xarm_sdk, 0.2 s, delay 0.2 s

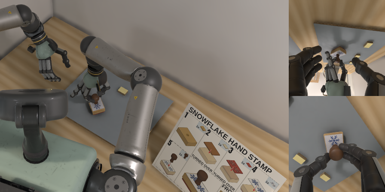R 573 32 86, 0 0 -100, -62 79 0, 23, tips 0 -22 144, 23 13 144, 0 18 146, -23 84 143. L 589 185 144, -10 -56 -82, 98 -19 1, 68, tips 0 44 145, 23 -42 147, 0 -42 146, -23 -42 147. Base. Camera -543 -384 1603, 61 12 -78, 32 -94 10
right.set_servo_cartesian([572.7, 32.0, 86.0, -180.0, 0.0, -142.0])
right.set_gripper_position(153)
right.move_thumb(0.0, -21.9, 143.9)
right.move_index(23.0, 12.9, 143.9)
right.move_middle(0.0, 18.4, 145.8)
right.move_ring(-23.0, 84.1, 143.0)
left.set_servo_cartesian([589.2, 185.1, 144.3, 179.6, 34.5, 78.7])
left.set_gripper_position(459)
left.move_thumb(0.0, 43.8, 144.9)
left.move_index(23.0, -42.2, 146.5)
left.move_middle(0.0, -41.9, 146.3)
left.move_ring(-23.0, -42.0, 146.5)
base.move(0.0, 0.0, 0.0)

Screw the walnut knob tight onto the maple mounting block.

right.set_servo_cartesian([572.3, 25.7, 83.2, -179.8, -0.3, -196.3])
right.set_gripper_position(53)
right.move_thumb(0.0, -8.4, 139.0)
right.move_index(23.0, 9.1, 142.9)
right.move_middle(0.0, 5.8, 141.6)
right.move_ring(-23.0, 89.4, 139.4)
left.set_servo_cartesian([589.2, 184.9, 144.3, 179.6, 34.5, 78.7])
left.set_gripper_position(457)
left.move_thumb(0.0, 44.1, 145.2)
left.move_index(23.0, -42.3, 146.3)
left.move_middle(0.0, -41.7, 146.2)
left.move_ring(-23.0, -42.2, 146.3)
base.move(-0.1, 0.1, 0.0)
